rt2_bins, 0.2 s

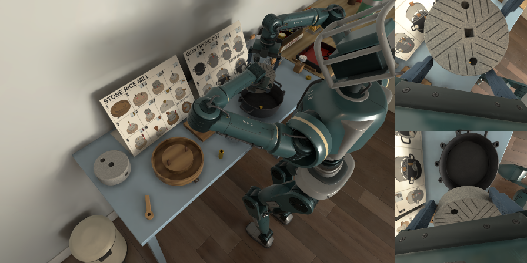R 424 -108 253, -3 4 -100, -91 -41 1, 110. L 371 6 238, 24 -53 -81, -91 -42 0, 110. Base. Camera -64 780 1032, 43 -42 -80, -69 -72 1

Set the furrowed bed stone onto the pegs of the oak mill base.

0 128 128 128 128 128 128 0 128 128 128 128 128 128 1 128 132 128
